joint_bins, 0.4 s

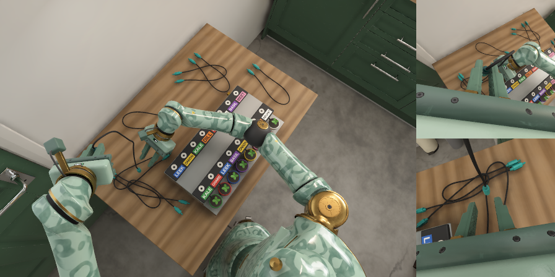R joints 88 25 -63 65 -102 87 -77, 651 -66 92, 6 70 -71, 100 -9 -1, 30. L joints 129 12 -75 51 -107 91 -27, 669 17 408, 48 -52 -71, -72 -69 2, 12. Torso joints 227. Base. Camera 373 21 1030, 15 -29 -95, -80 -59 5

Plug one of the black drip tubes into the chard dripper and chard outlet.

125 126 127 126 128 124 127 70 128 128 128 128 128 128 128 0 128 128 128 128
